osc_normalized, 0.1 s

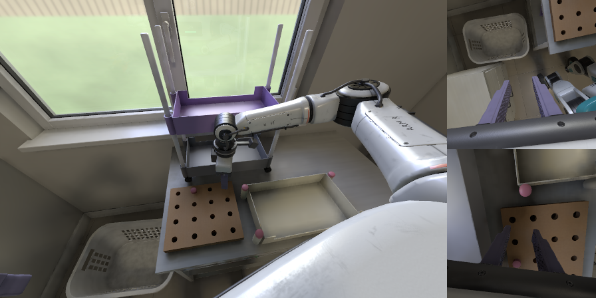R 447 -184 877, 2 -1 -100, -86 50 -3, 44. L 312 279 1052, 8 -3 -100, -34 -94 0, 44. Base. Head -25 44. Camera 145 -35 1371, 65 -31 -69, -42 -91 0

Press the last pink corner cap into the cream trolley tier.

[0.062, 0.124, -0.034, 0.000, 0.000, 0.000, 0.31, 0.000, 0.000, 0.000, 0.000, 0.000, 0.000, 0.31, 0.000, 0.000, 0.000, 0.000, 0.000]
